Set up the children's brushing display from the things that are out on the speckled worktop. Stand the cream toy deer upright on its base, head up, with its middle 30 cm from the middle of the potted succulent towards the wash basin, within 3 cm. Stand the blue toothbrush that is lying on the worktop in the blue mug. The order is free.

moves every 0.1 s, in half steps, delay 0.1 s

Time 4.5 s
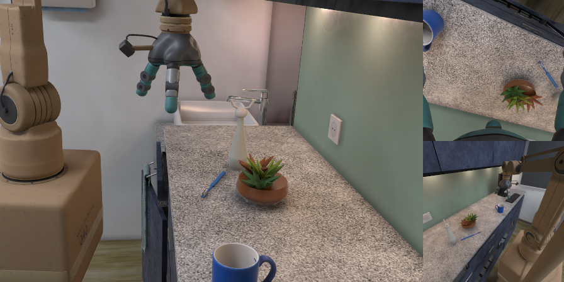C520 R485554465500600500499500600133t500420620i570540620m430540620e391486518

hold
R506502516t500504500i497498500m503498500
R513506542501504502500t500507500i494496500m506496500
R522510568504512502500t500510500i492495500m508495500
R529512584510522502500t500511499i491495499m509495499
R531512593514530504500t500511499i491495499m509495499
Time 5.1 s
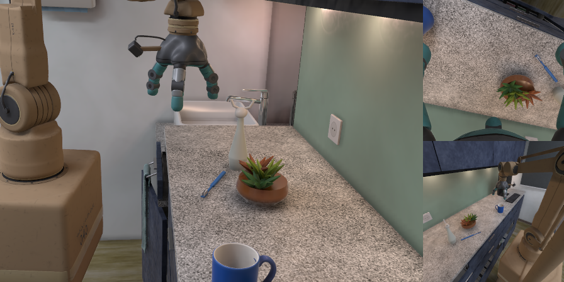C520 R489556476499600502505498600123t500428620i562536620m438536620e390486518

R532512594515534505500t500511499i491495499m509495499
R532514594515534505500t500511500i491495500m509495500
R532514594517534504500t500511500i490494500m510494500
R532512594517534504500t500511500i490494500m510494500
R532512594517534504500t500512500i490494500m510494500
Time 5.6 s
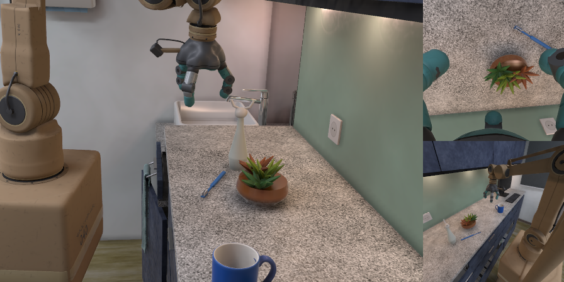C520 R498560504498599517539485591088t500446619i548527620m452527620e395487517

R532512594517534504500t500508500
R531512593517536504500t500506499i492495499m508495499
R531514593515536505500t500501500i499500500m501500500
R532514594515534505500t500503500i498499500m502499500
R534512593517534504500t500503500i495497499m505497499
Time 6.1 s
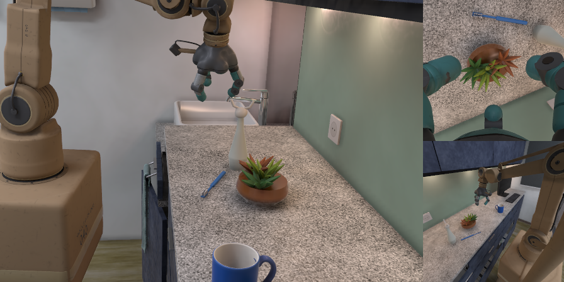C520 R506563527500596529564478574071t500455619i540523619m460523619e399487518

R532512594515536502500t500511497i485491495m515491495
R531512593515536502500t500501500i498499500m502499500
R532514594517534504500t500498501
R532514594517534504500
R532514594517534504500
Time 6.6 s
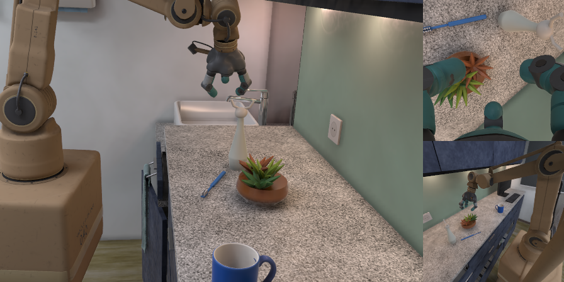C520 R516567555509591541586472543062t500458619i536521619m464521619e408488520

R532514594514532504500
R532518594514530504500
R529524584510522502500
R523530565506510500500
R514524541
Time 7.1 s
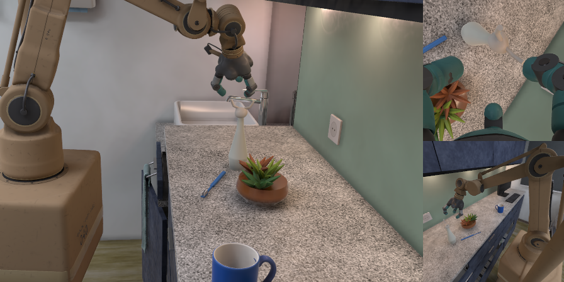C520 R523573578516587547594472520065t500457620i537521619m463521619e417491526

R506510516
hold
hold
R501504502
R506526510t500504500i497498500m503498500
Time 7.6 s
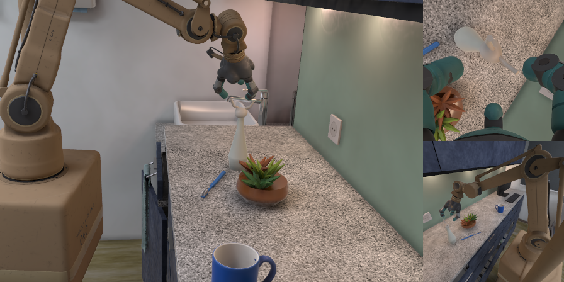C520 R524575580516587547594471520065t500457620i537521619m463521619e418491526

R510550520t500505500i496498500m504498500
R512568532t500505500
R513572536t500502500
R511560530t500508497i490494496m510494496
R506542522t500501500i499499500m501499500
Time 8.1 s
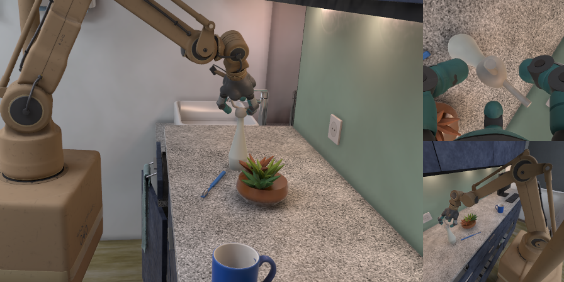C520 R527592588516587547594471520053t500463619i532518619m468518619e429497532

R502522511t500505498i494497498m506497498
Rt500498501i503502502m497502502
Rt500498501
hold
hold
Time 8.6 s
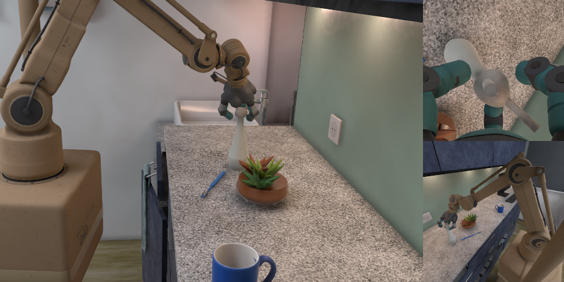C520 R528595589516587547594471520052t500463619i531518619m469518619e431498533

hold
Rt500503500i497498500m503498500
Rt500505500i496498500m504498500
Ri496497500m504497500
Rt500505500i496497500m504497500
Rt500505500i496497500m504497500
Rt500505500i495497500m505497500
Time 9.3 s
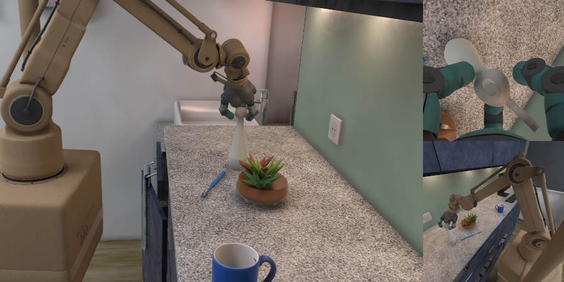C520 R528594589516587547594471520042t500469619i528516620m472516620e431498533

Rt500505500i495497500m505497500
Rt500501500i495497500m501500500
Rt500499500i495497500
Ri495497499
Ri494496502
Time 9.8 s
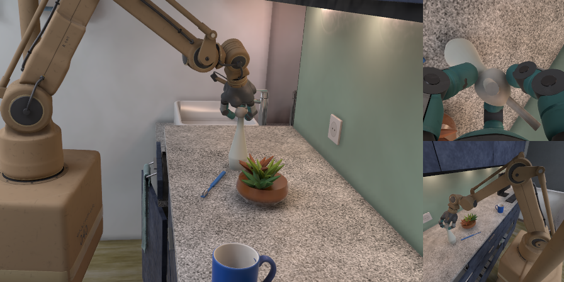C520 R528594589516587547594471520035t500471620i521512620m474515620e431498533

Rt500506497i495497496m507496496
Rt500510495i490494491m513493492
Rt500510495i489494489m514492492
R500490500i489494491
R499476498t500508497i491495494m512493494
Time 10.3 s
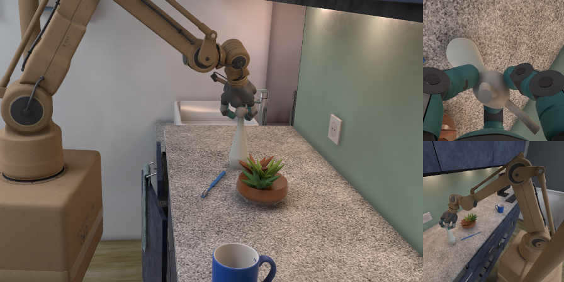C520 R528594589516587547594472520031t500473619i519511619m475514619e431498533

R499466498i491495494
R500464500m512493493
R500472500
R499486498t500509495i489494492m514492491
Rt500510494i488493491m516492490
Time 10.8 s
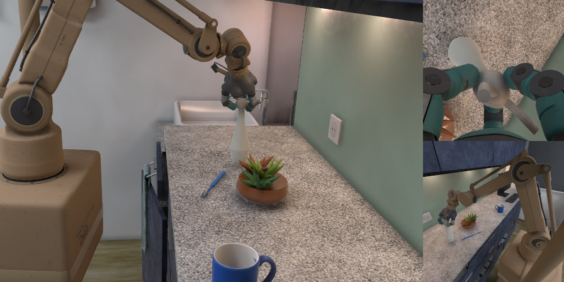C520 R528587589516587547594472520031t500473619i519511619m475514620e427496532

R500498500t500511493i487493490m517491489
Rt500511494i487493490m517491489
R499498514i487493490m517491489
R499498538497500500500m517491489
R501500565494500502500
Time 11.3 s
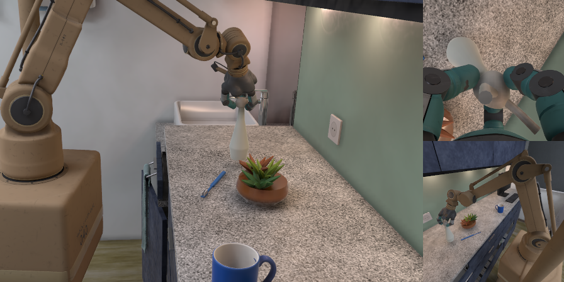C520 R528587593516587546594472520030t500474619i519511619m476514619e428496533

R501504587493500504500
R500516579494500502500
R498530555496500501500
R498534528i487493491m517491489
R499528508i487494491m518491488
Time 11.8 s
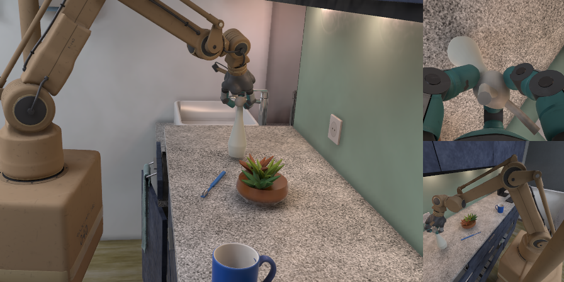C520 R528593610514590542594475521030t500474619i519511619m476514619e434501541

R500516500i488494492m518491489
Ri488494492m518492489
R499500498i487494492m518492489
Ri487494492m518492489
R500500500i487494492m518492489
Rt500508496i490495494m514494492
Rt500494503i504503503m502501501
Rt500473507i526516507m482511506
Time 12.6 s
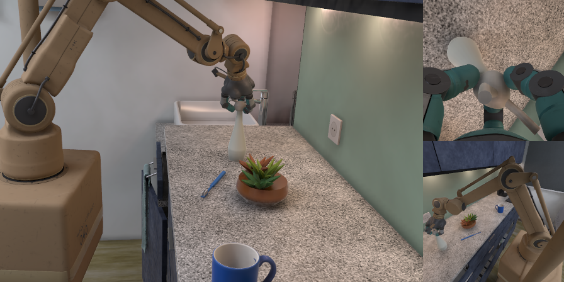C520 R528595610514589542594475521031t500473619i519511619m476514619e435502542

R500502500t500457504i541524504m465521504
Rt500459500i544525498m462522500
Rt500471496m471517496
Rt500483495i518510494m481511494
Rt500491496
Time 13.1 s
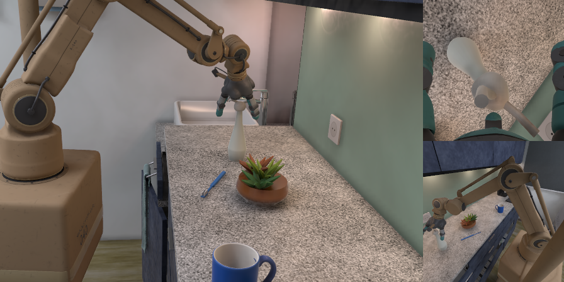C520 R528595610514590542594475521129t500424622i566538622m436537622e435502542

hold
R498486494t500501499i499499499m501500499
R494466484t500506499i495497499m505497499
R488446468t500509500i492496499m508495499
R482432452t500511500i492496499m508495499
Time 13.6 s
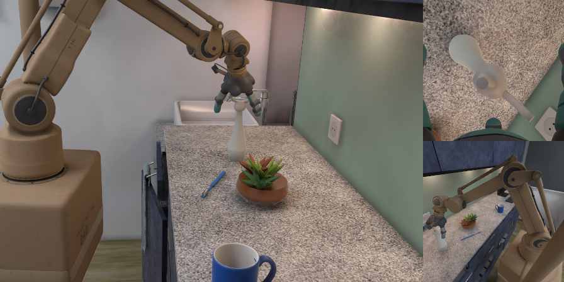C520 R527590607514590542594475522128t500425620i564537621m436537621e433501541

R475444435497504503500t500511500i492495499m508495499
R465476421494512505500t500511500i491495500m509495500
R464510417489518509500t500511500i491495500m510494500
R464540420485522510500t500511500i491495500m510494500
R467556426485524510500t500511500i491495500m510494500
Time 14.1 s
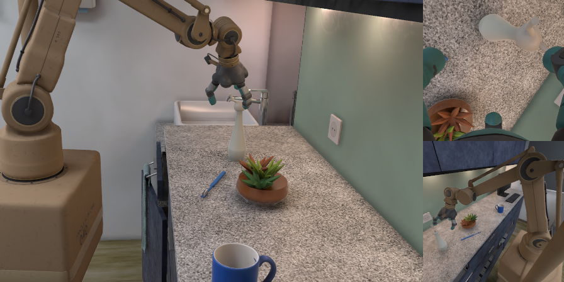C520 R519584588514592536597480514098t500441620i552530620m449530620e421493532

R465562427484524512500t500511500i491495500m510494500
R465562427484524512500t500511497i490494499m510494497
R467562426484524512500t500512494i490494496m510494494
R467562426484524512500t500512491i490494493m510494492
R468564424484524512500t500511492i490494491m510494492
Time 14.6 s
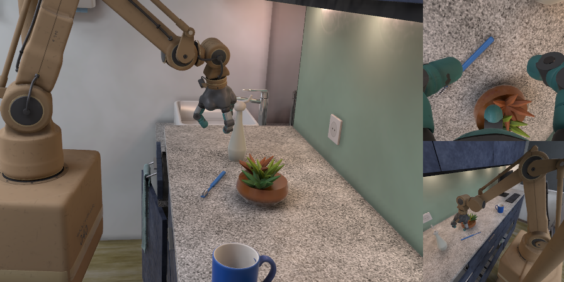C520 R510600568511597520599490493065t500458616i539522618m463521616e420492529

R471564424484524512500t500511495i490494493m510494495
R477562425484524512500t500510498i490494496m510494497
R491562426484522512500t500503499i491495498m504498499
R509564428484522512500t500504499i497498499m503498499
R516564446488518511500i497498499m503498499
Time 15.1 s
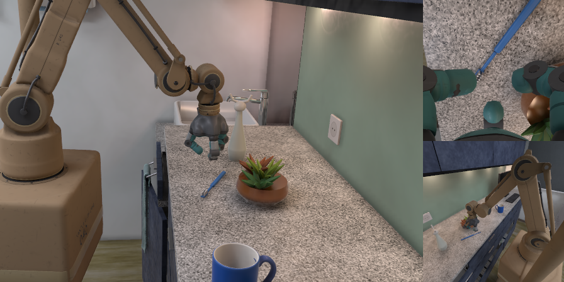C520 R505619546503600503596499471037t500471610i525514610m475515610e431497528

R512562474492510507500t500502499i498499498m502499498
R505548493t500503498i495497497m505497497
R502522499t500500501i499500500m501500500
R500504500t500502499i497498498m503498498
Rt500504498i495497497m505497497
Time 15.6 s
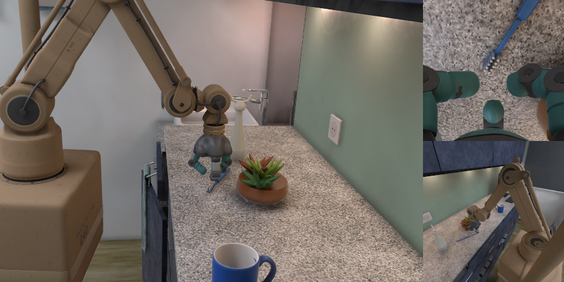C520 R507629542500600500594500467031t500474609i522513608m478513608e440502529

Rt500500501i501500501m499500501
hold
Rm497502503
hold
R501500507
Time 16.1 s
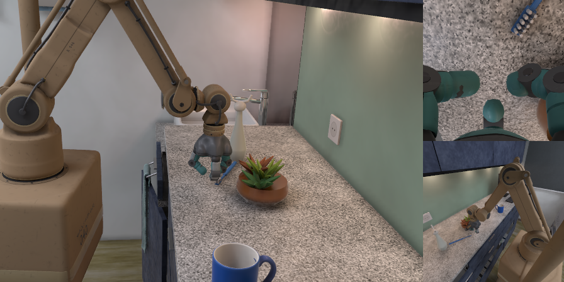C520 R507629543500600500594500467030t500474610i522513609m478513609e440502529

R507500529499500496500
R514502552496500493500
R525508571496500490500
R533514577498500491500
R532514567499500496500
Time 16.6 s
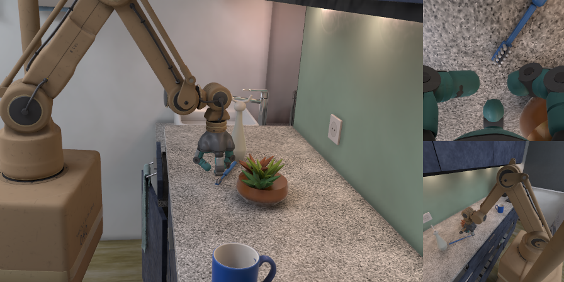C520 R511630555505600498594494467031t500474610i523513609m477513610e441504534

R527512549
R515506524
hold
hold
hold
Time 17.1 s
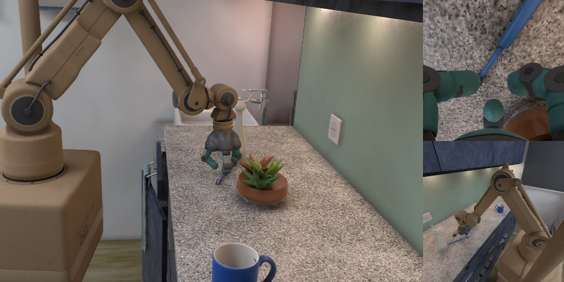C520 R515632563506600497594493467031t500474610i523513609m477513610e445508539

hold
R503516503
R507532505
R507534505
R501528502
R497522500
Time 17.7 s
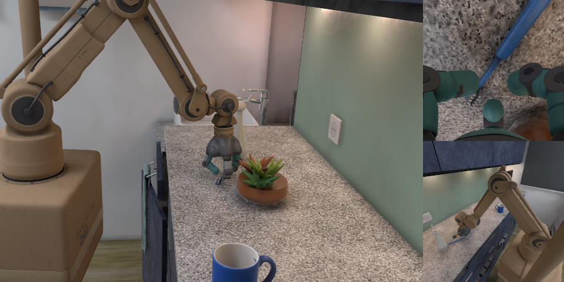C520 R517638564506600497594493467031t500474610i523513609m477513610e449513541

R500518500
hold
hold
hold
Rt500502501i497498500m503498500
Rt500504501i496498500m504497500
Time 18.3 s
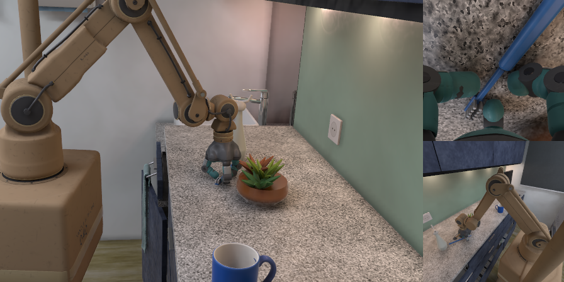C520 R516641564506600497594494467030t500475609i522513609m478513610e450514542

hold
Rt500504501i495497501m506497502
Rt500504501i495497503m506497502
Rt500499501i495497502m506496501
Ri494497501m501500499
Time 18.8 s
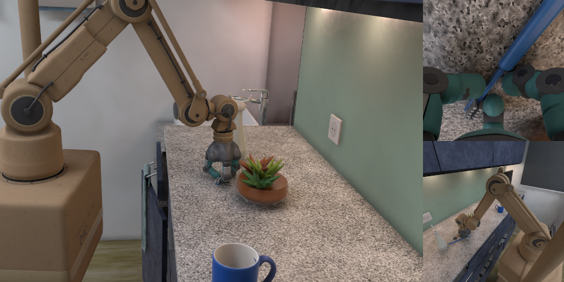C520 R516641564506600497594493467018t500480610i517510612m483510612e450514542

Ri494497499
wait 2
Ri496498498
Ri498499499
Rt500501499i498499498m503499498
Rt500503498i496497496m505497496
Ri494497496
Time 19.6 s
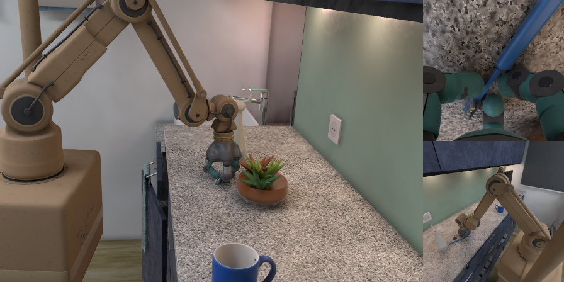C520 R517641564506600498594493467017t500479609i514508612m484509611e450514542

Rt500503498
R500500500
R500494500
R499486498
R497480497
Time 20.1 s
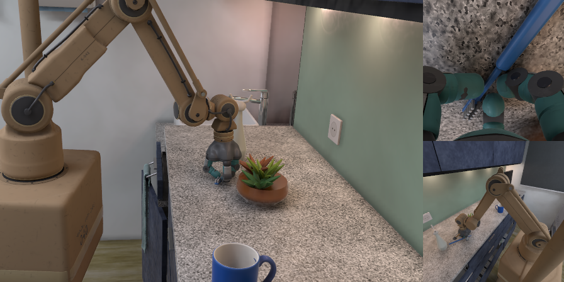C520 R516640564506600497594493467014t500479609i513508612m486508609e450513541

R493472495
R489460494
R484454490
R481454487
R486466491
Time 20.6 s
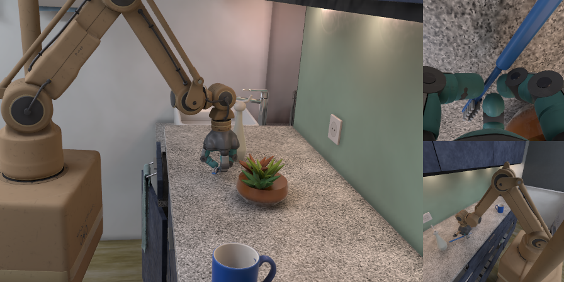C520 R514631563506600497594493467014t500479609i513508612m486508609e444508539

hold
R499498498
R500500500
hold
R491494489
